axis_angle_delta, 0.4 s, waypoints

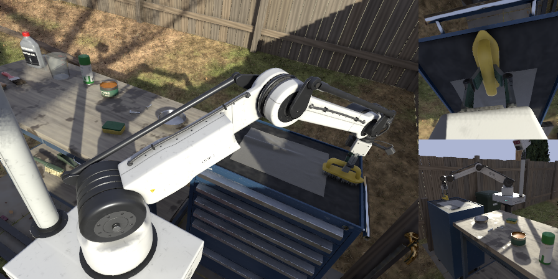R 737 -541 1024, 0 0 -100, -100 0 0, 17. Base. Camera -201 -306 1669, 73 30 -61, 45 -89 11

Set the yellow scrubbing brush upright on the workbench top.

position: -1.0 4.9 5.8; rotation: 0.44 0.90 0.03 0.1; gripper: 0.0
